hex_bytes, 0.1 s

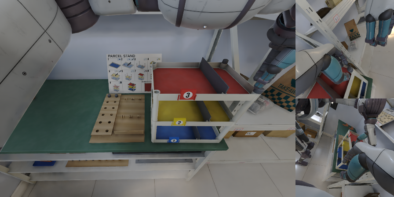R 522 192 196, 0 100 0, -95 0 33, 33, tips 21 31 153, 29 85 155, 6 85 154. L 371 204 316, 0 100 1, -71 0 -71, 33, tips 22 -31 153, 36 -85 155, 9 -84 154. Base. Head -1 42. Camera 594, 0 67 74, 100 0 0

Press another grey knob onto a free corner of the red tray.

800800800800800800B828008008008008008008008008006DA84E7B4800800800A36800800800800800800800800800800800800800800
